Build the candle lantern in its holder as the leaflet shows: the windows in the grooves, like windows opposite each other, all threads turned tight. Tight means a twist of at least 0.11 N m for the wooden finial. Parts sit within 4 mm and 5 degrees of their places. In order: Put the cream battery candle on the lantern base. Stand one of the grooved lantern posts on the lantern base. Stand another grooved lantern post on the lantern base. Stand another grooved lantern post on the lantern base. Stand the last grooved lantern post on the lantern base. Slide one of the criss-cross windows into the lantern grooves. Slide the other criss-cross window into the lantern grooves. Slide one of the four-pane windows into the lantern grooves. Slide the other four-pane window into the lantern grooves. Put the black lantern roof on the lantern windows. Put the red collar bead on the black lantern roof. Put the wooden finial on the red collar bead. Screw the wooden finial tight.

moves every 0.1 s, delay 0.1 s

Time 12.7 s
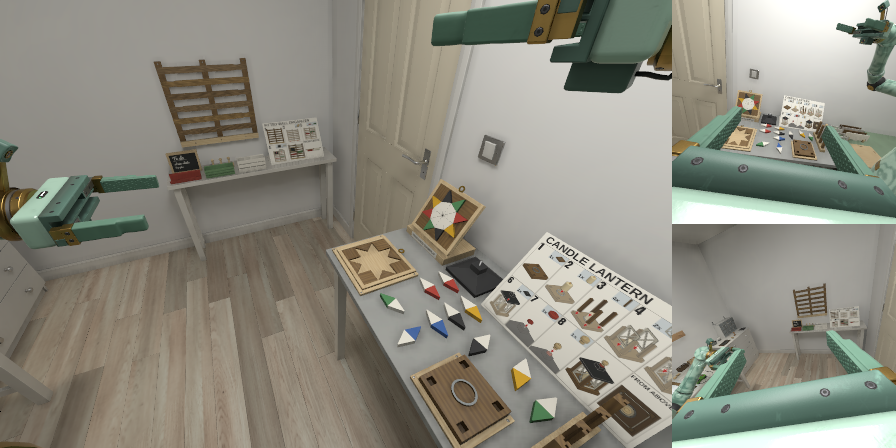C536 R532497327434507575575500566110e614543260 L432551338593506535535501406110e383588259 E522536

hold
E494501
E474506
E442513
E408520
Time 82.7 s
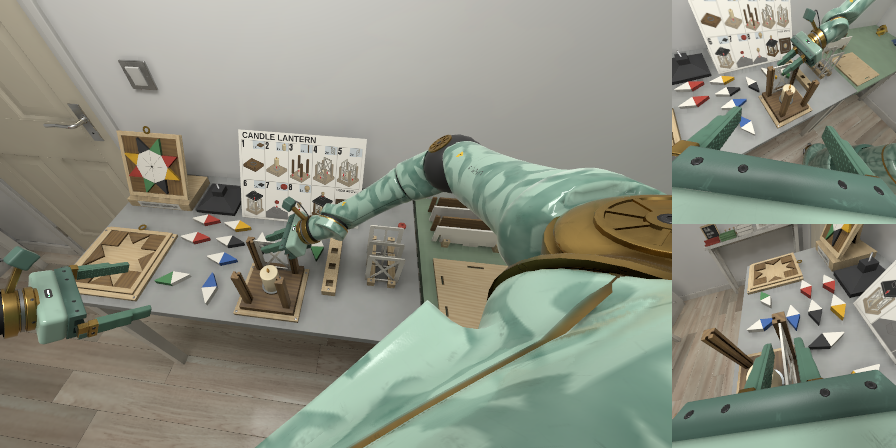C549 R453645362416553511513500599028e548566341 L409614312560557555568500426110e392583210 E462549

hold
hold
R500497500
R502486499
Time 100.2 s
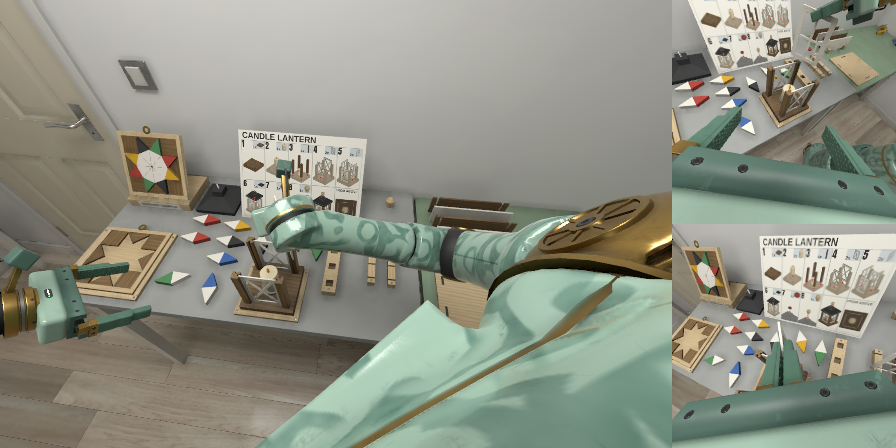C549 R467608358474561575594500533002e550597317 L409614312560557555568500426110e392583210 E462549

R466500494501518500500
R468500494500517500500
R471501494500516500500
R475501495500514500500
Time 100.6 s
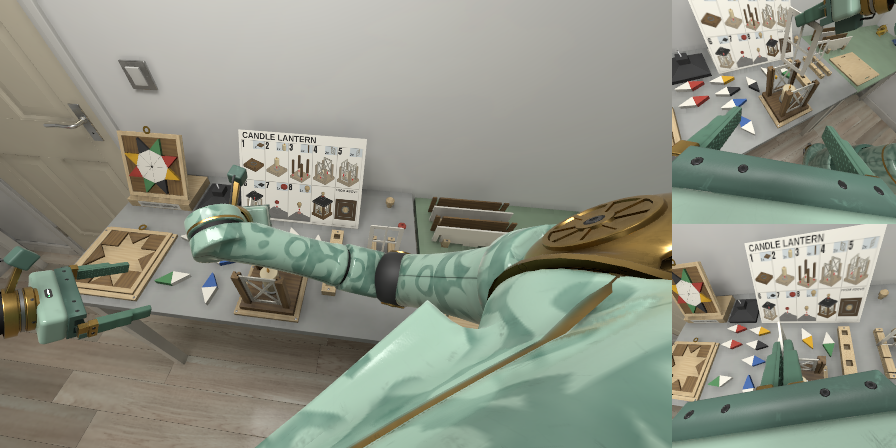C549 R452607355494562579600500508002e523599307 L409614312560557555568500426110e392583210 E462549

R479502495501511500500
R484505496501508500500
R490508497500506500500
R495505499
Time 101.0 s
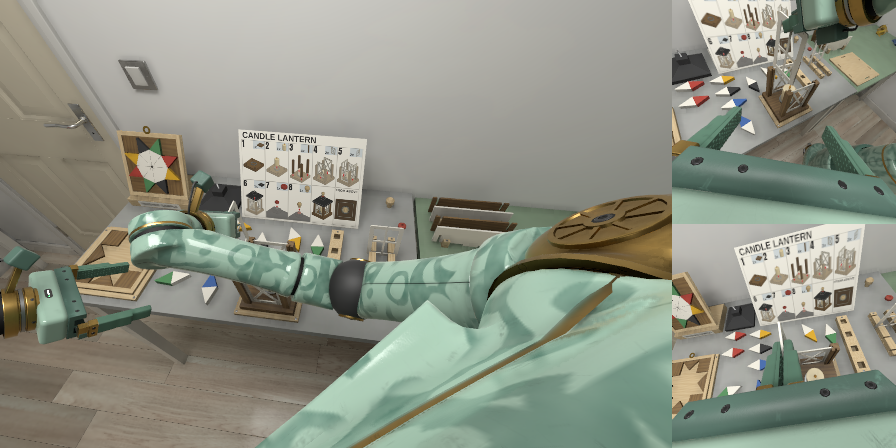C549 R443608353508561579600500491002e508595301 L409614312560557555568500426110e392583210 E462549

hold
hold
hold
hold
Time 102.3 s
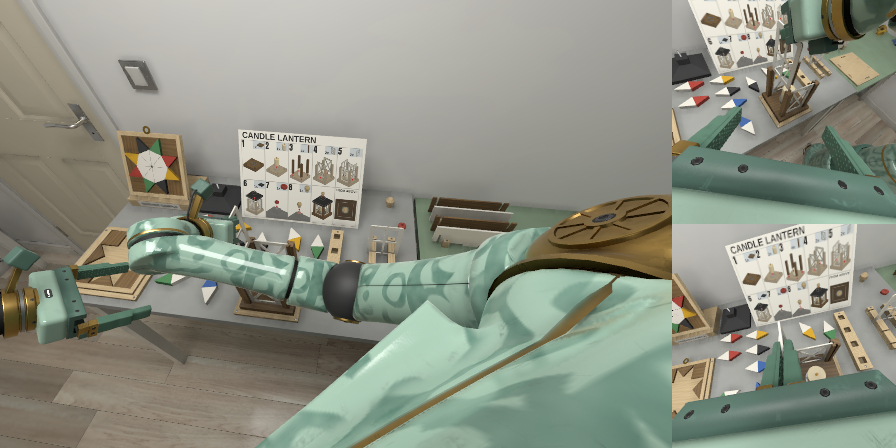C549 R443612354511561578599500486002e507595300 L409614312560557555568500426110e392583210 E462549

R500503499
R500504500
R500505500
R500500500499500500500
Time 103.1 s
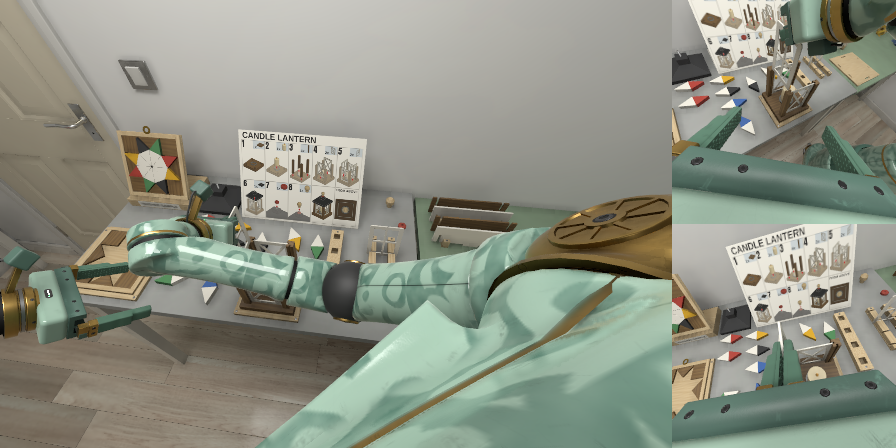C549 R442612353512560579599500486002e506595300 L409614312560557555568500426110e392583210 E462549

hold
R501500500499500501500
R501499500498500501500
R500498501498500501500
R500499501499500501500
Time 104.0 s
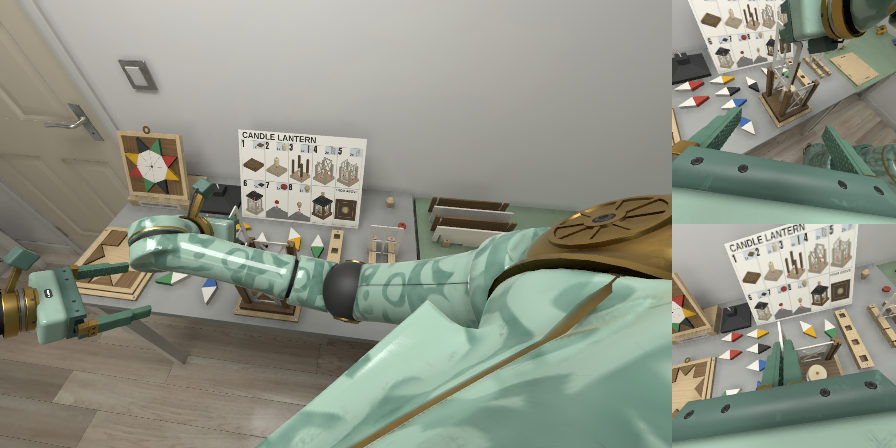C549 R442612354510562578599501486002e507595300 L409614312560557555568500426110e392583210 E462549

R500503500
R501502500
R501502500
R500503500
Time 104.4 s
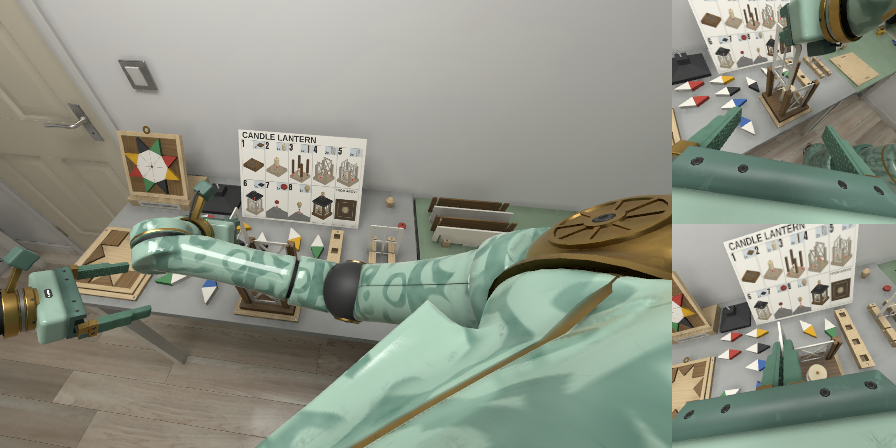C549 R443614354510562578599501486002e507595300 L409614312560557555568500426110e392583210 E462549

R500504499
hold
hold
R500500500
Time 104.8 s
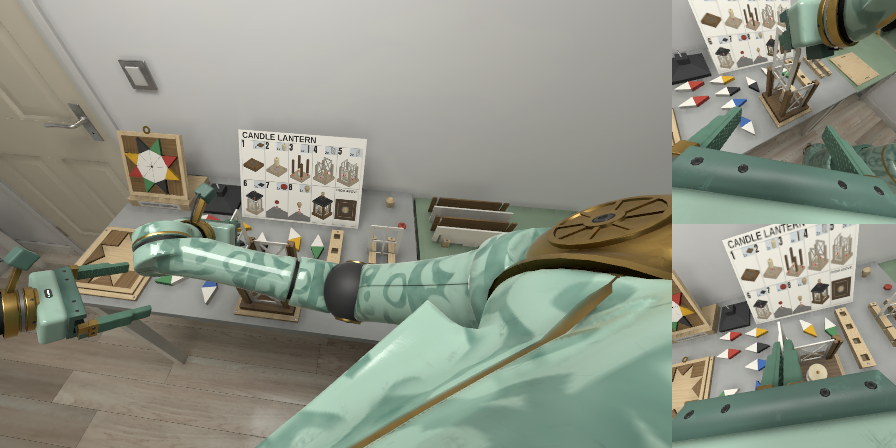C549 R442615354510562578599501486002e507595300 L409614312560557555568500426110e392583210 E462549

hold
R500501500
R501508500
R501518500
R501527499500499500500
R500533499
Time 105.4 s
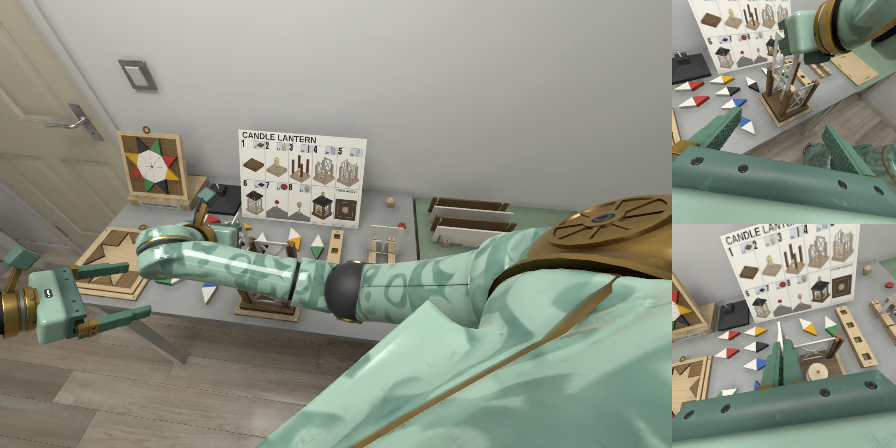C549 R442619354511562578599501486002e508595300 L409614312560557555568500426110e392583210 E462549

R500536500
R500535500
R500533499
R500530499
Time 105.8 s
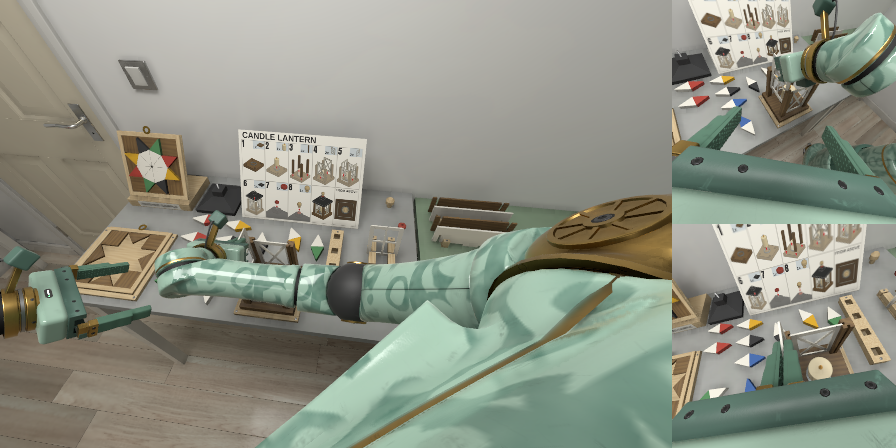C549 R442634354510562578599501486002e508596300 L409614312560557555568500426110e392583210 E462549

R500524499
R500518499
R500512499500500500500
R500508499
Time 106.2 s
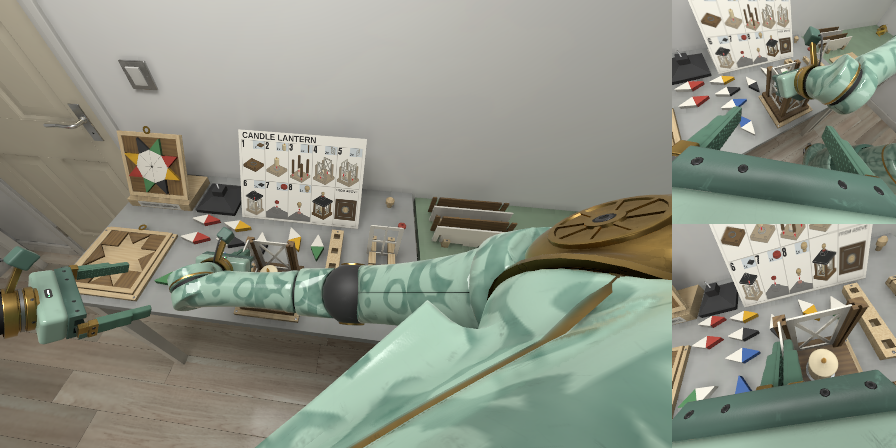C549 R442644354510562578599501486002e507595299 L409614312560557555568500426110e392583210 E462549

hold
R501501500
hold
hold
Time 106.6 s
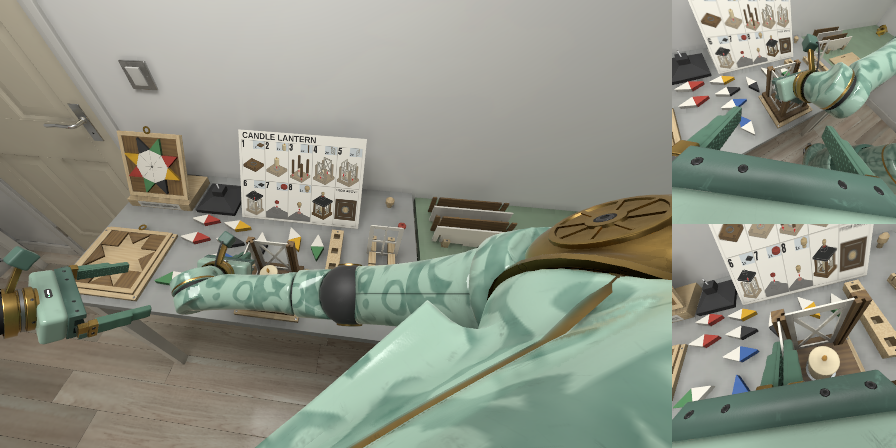C549 R442646354510562578599501486002e506595299 L409614312560557555568500426110e392583210 E462549

R501501500500500500526
hold
R500500500
hold
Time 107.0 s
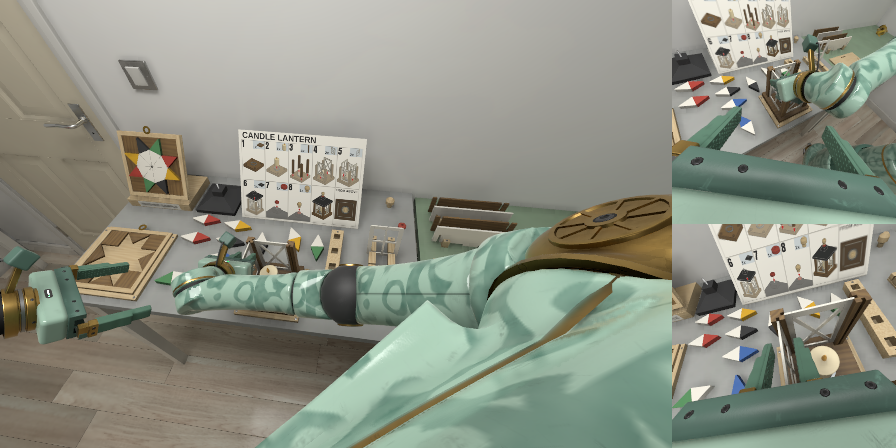C549 R442647354510562578599501486028e506595299 L409614312560557555568500426110e392583210 E462549

hold
hold
R501493500
R501481500
R502472502500499500500
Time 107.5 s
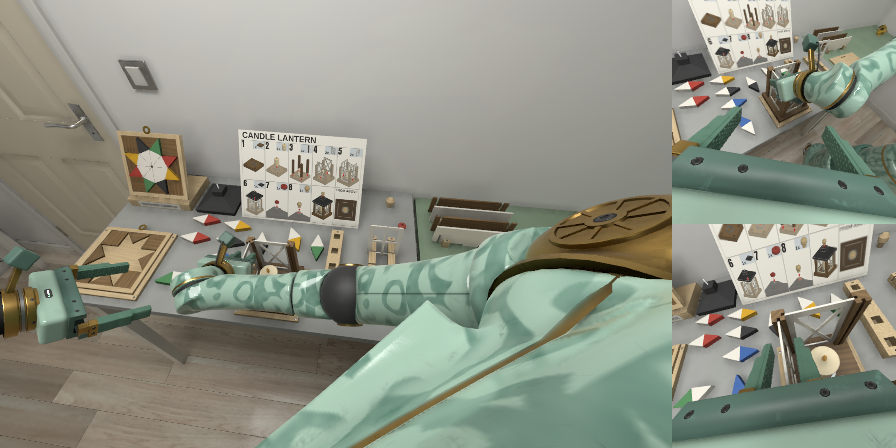C549 R442646354510562578599501486028e507595299 L409614312560557555568500426110e392583210 E462549

R505467505500497500500
R514474513500493500500e528506518
R524486522501487501500
R530496528501483501500
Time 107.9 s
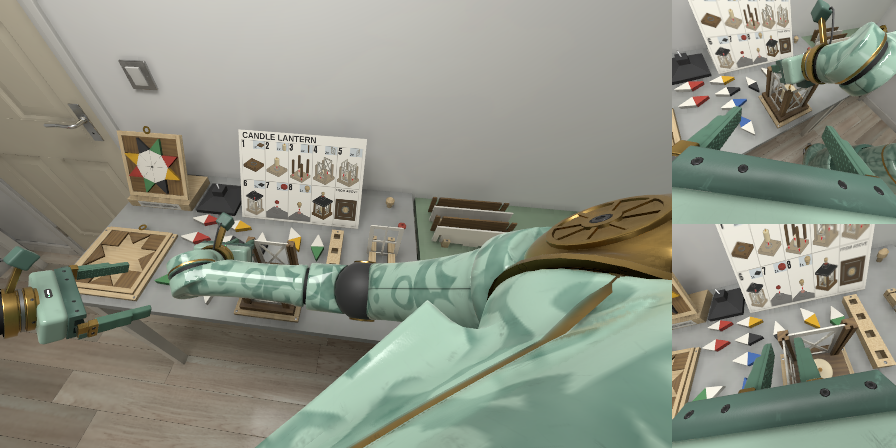C549 R445634356505562578600502492028e514598303 L409614312560557555568500426110e392583211 E462549

R532500530501482501500
R532500530501482501500
R532500529501481501500
R532500529501481501500
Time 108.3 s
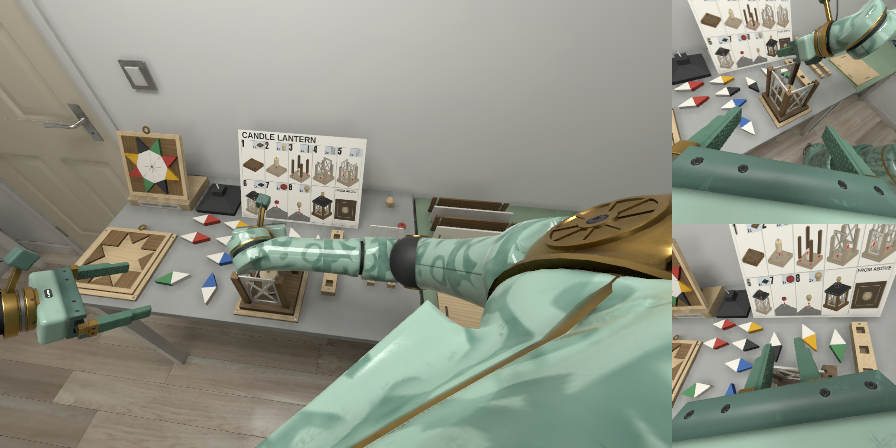C549 R457633368484560578598503517028e538597317 L409614312560557555568500426110e392583210 E462549

R532501529500482501500
R533500527500482501500
R533499525500481502500
R535499521501481502500
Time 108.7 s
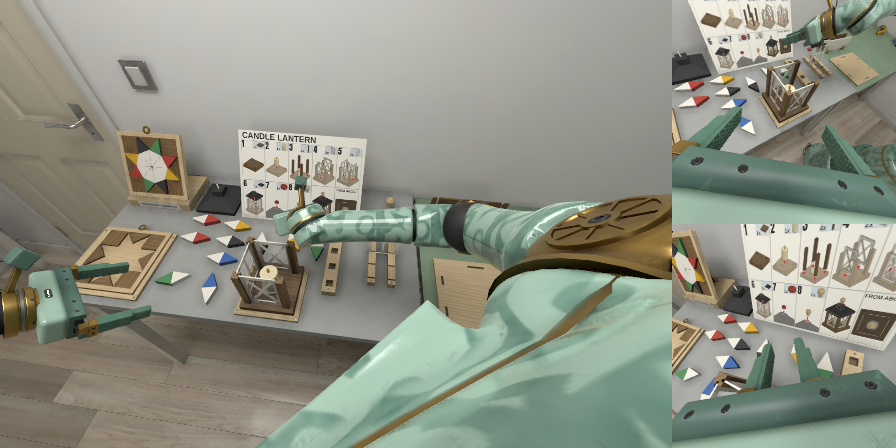C549 R471633380463559572590504543028e561586327 L409614312560557555568500426110e392583210 E462549

R537500516501481501500
R539500509500481501500
R541499504500481502500
R543499499500481502500
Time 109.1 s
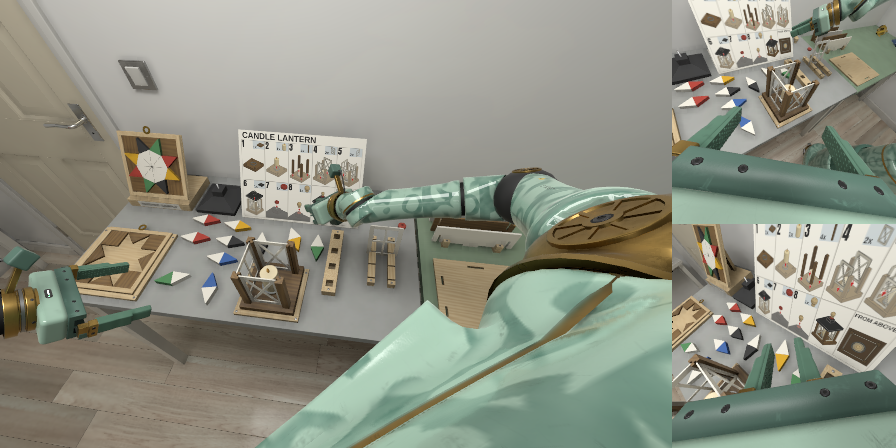C549 R486633387444558560575504566028e579572330 L409614312560557555568500426110e392583210 E462549

R545500495500481502500
R546500494501481502500
R546500493501481501500
R546500492501481501500
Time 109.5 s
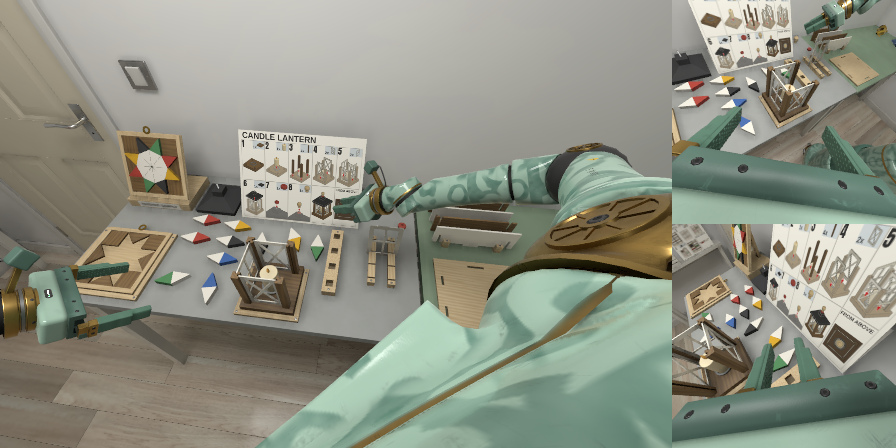C549 R504632386428555543554505584028e592561327 L409614312560557555568500426110e392583210 E462549

R546500492500481502500
R545501492500482502500
R542502493501483501500
R535507494501486501500
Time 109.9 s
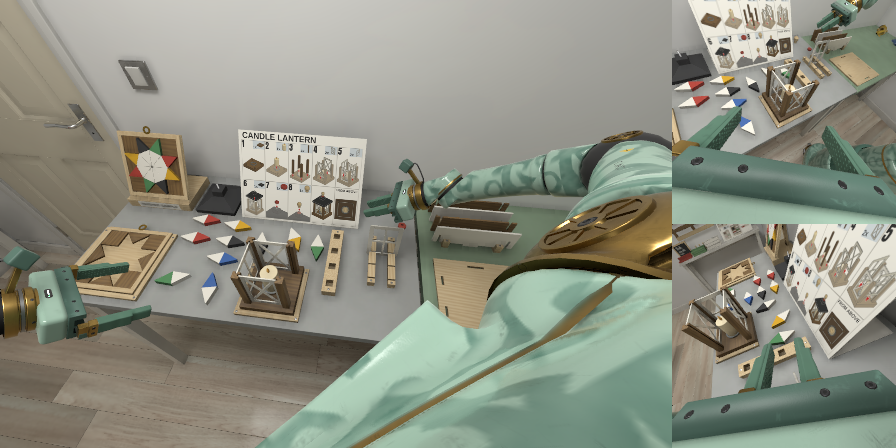C549 R523632382419554522529505596028e598555325 L409614312560557555568500426110e392583210 E462549

R527515495500489501500
R516521497500493501500
R507522498500497500500
R502517499
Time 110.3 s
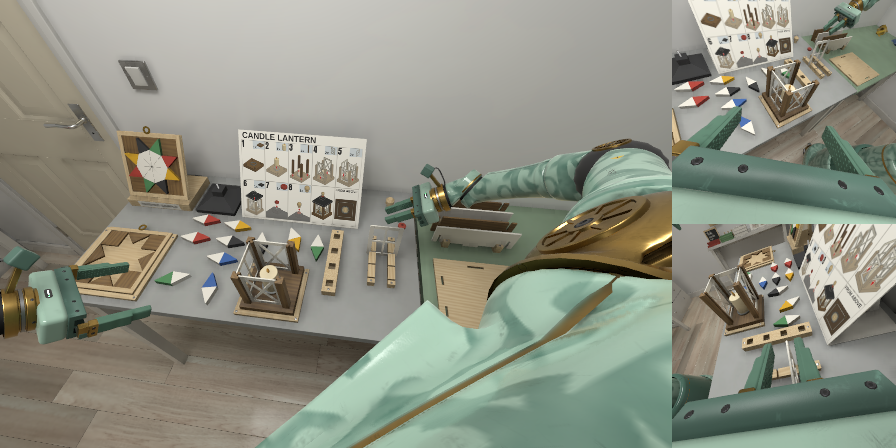C549 R535638380415552509513504599028e597559325 L409614312560557555568500426110e392583210 E462549

R500508499
hold
hold
hold
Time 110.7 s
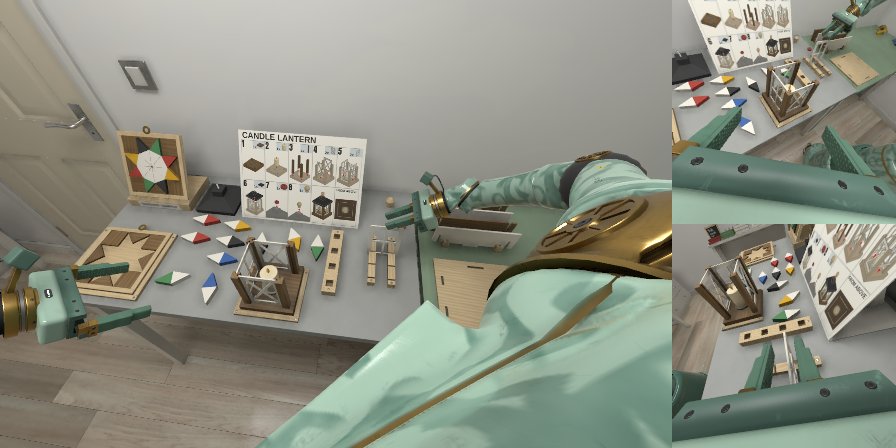C549 R536642380415553509512504599028e595563325 L409614312560557555568500426110e392583210 E462549

R495509501
R491518501501501500500
R491522500
R496519500
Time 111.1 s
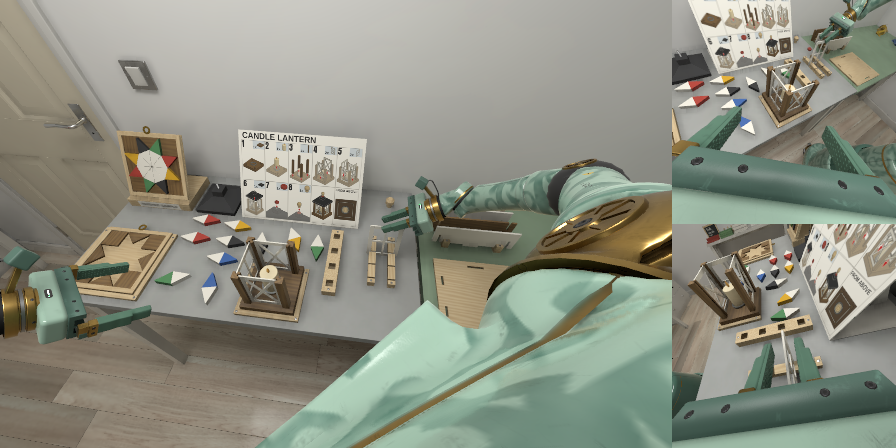C549 R533647380415553509513503599028e592566325 L409614312560557555568500426110e392583210 E462549

R499511499
hold
hold
hold
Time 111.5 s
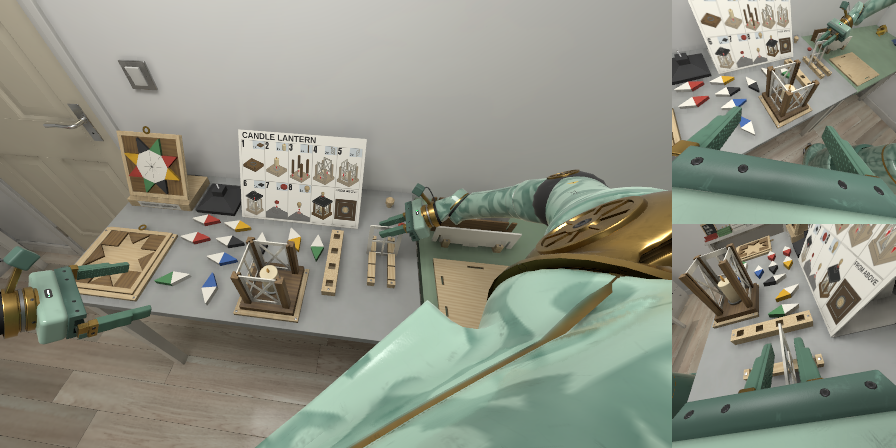C549 R533651380415553510513503599028e589571325 L409614312560557555568500426110e392583210 E462549

R500500500500500500472
hold
hold
hold
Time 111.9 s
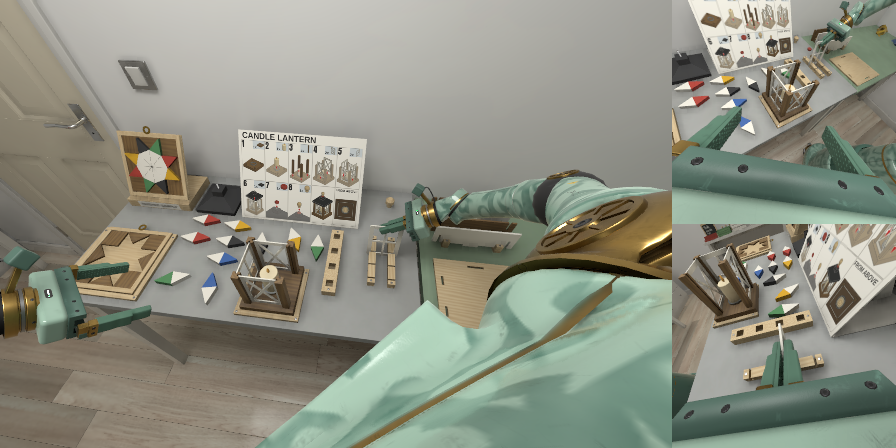C549 R533651380416553510513503599002e589571325 L409614312560557555568500426110e392583210 E462549

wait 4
R500497500
R500488500
R498478500500502499500
R489473496501507498500
R479473492502513498500
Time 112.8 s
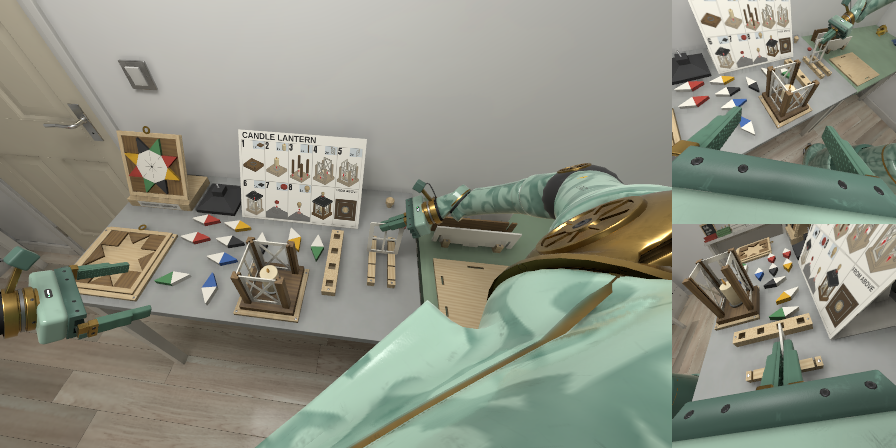C549 R532647380416553511514503599002e592566325 L409614312560557555568500426110e392583210 E462549

R474475489501516498500
R474476489501517498500
R476479490501515497500
R478483490500513497500
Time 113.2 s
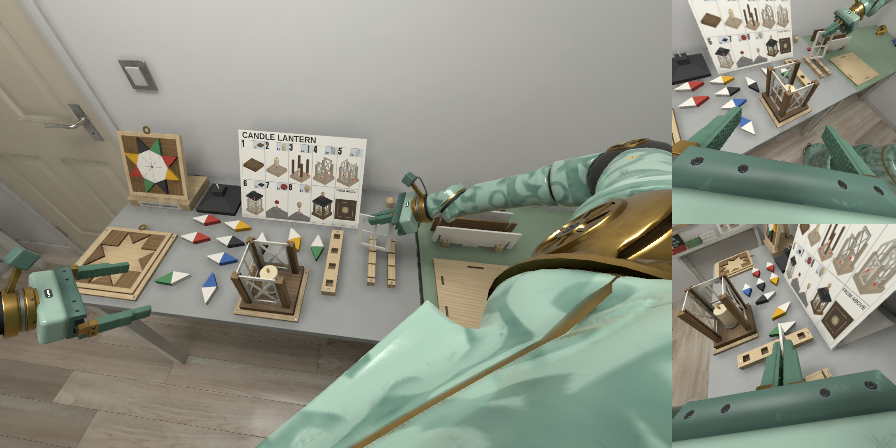C549 R522636376422555530536500593002e601556322 L409614312560557555568500426110e392583210 E462549

R478483490499513498500
R477481490500515499500e507530477
R476478490500517499500e502540475
R476476491500519499500e494544477
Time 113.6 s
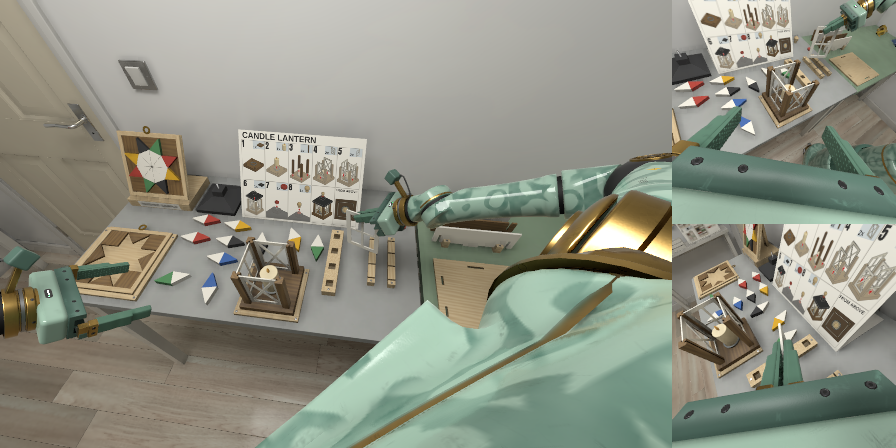C549 R512629372431558544554500584002e604561316 L409614312560557555568500426110e392583210 E462549

R475475491500519499500
R474475491501519500500
R474477489500519500500
R474479489500520500500
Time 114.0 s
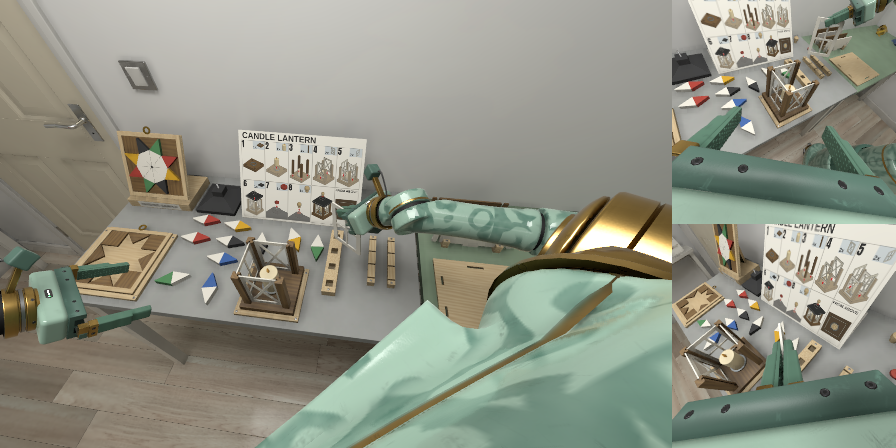C549 R502619367446559560575500567002e599579308 L409615312560557555568500426110e392583210 E462549

R474481489501519500500
R474485488501519501500e438547481
R475488488501519501500
R475490488502519500500
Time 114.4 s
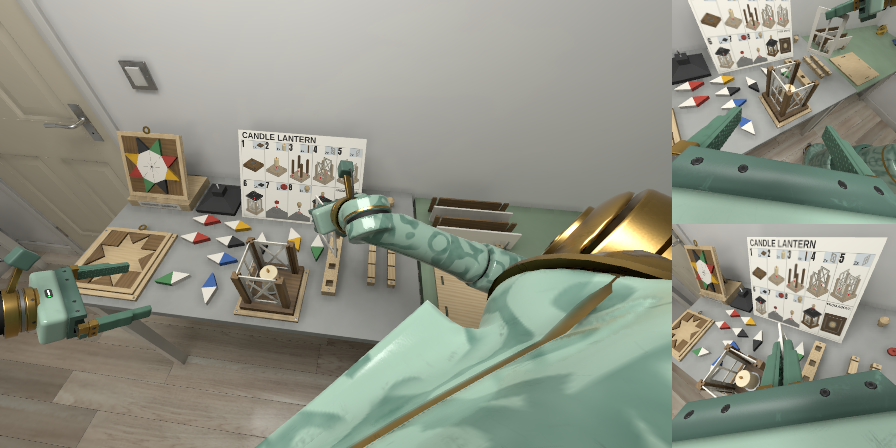C549 R491611362464558573590501543002e577600302 L409615312560557555568500426110e392583210 E462549

R475493487502519500500
R475496486502519500500
R476498487503518499500
R477499487503516499500
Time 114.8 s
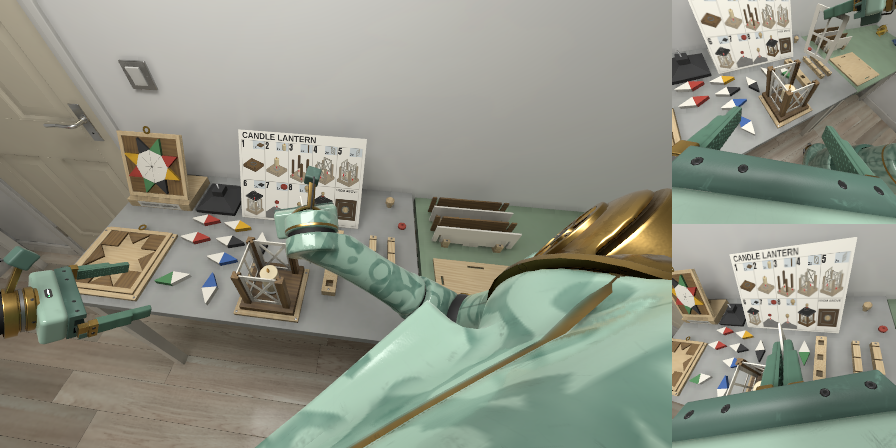C549 R481608357485557581599502517002e550610292 L409614312560557555568500426110e392583210 E462549

R479499488502514499500
R482499490502512499500
R486501492502510500500
R490504493501507500500
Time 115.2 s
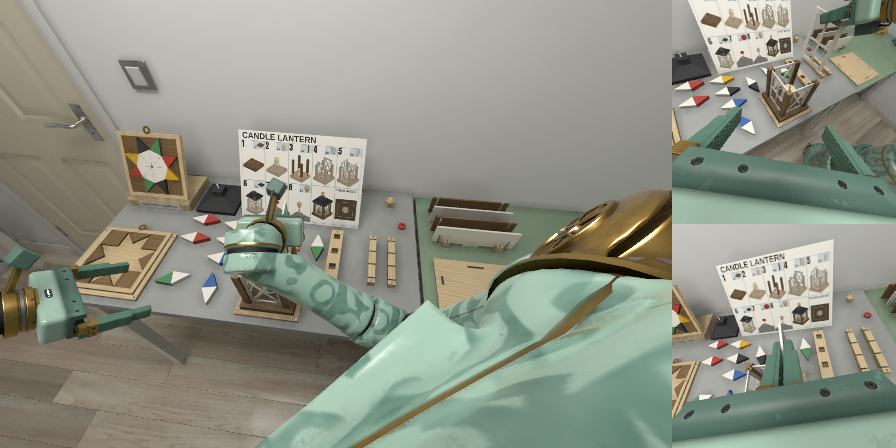C549 R472607352504554584600500495002e531610285 L409614312560557555568500426110e392583210 E462549

R494506495500505500500
R497504498
hold
hold
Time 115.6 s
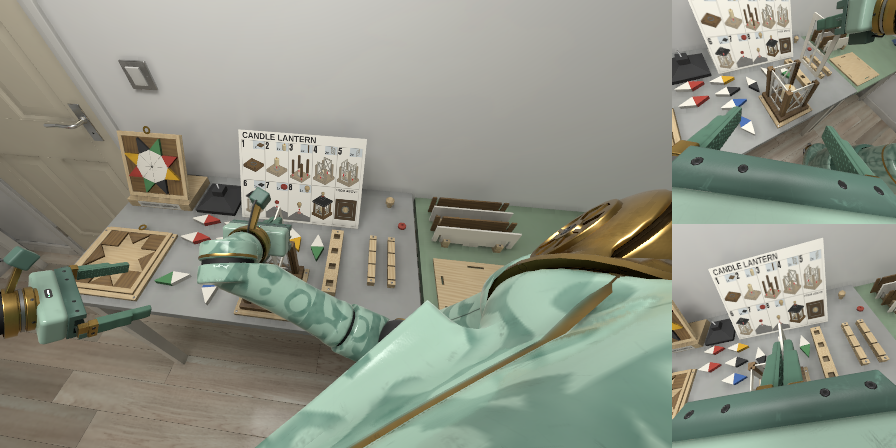C549 R468609350511553584599500487002e525609282 L409614312560557555568500426110e392583210 E462549

hold
R501500500
R502502500501501500500
R503504500
R503505500
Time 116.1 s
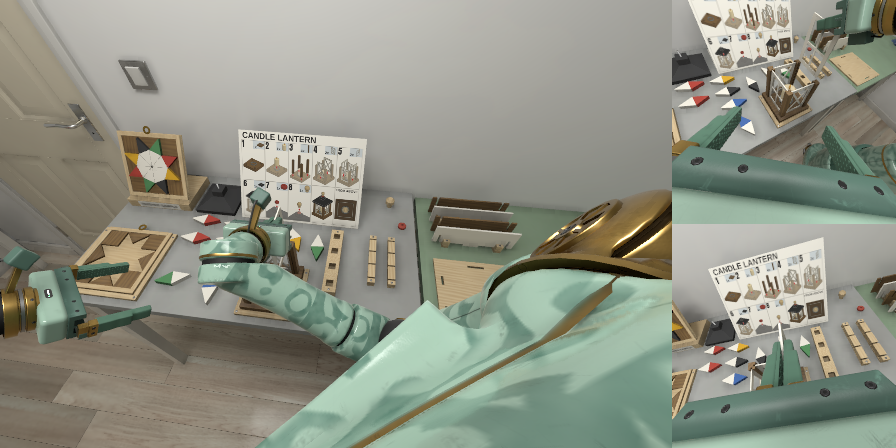C549 R469610350511553584599500487002e526610282 L409614312560557555568500426110e392583210 E462549

R502505500
R501504500
R501503500
R501502500500500501500
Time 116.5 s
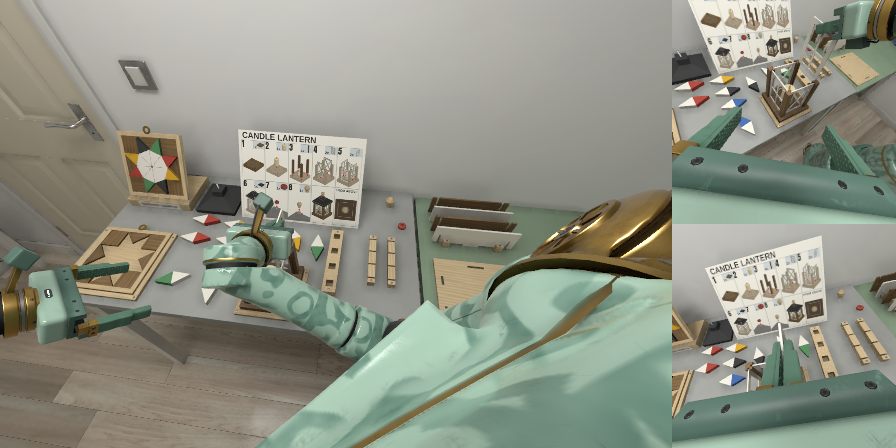C549 R469612350512553584599500486002e527610282 L409614312560557555568500426110e392583210 E462549

R500502499
R500502499
R500502500
R500502500
